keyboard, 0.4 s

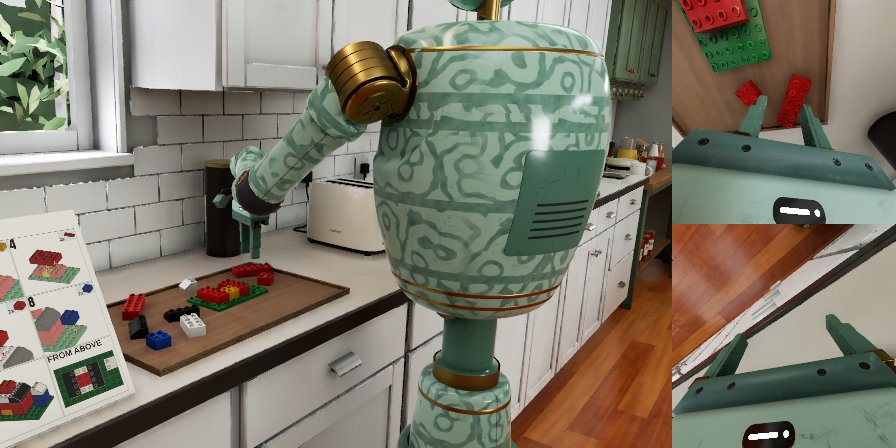R 366 389 1618, 0 100 0, -86 0 -50, 110. L -195 391 1397, 1 100 -1, -54 1 84, 46. Base. Camera 1374, 1 22 98, 100 -4 0

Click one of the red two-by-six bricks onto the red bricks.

L> d2 f12 w19 e3
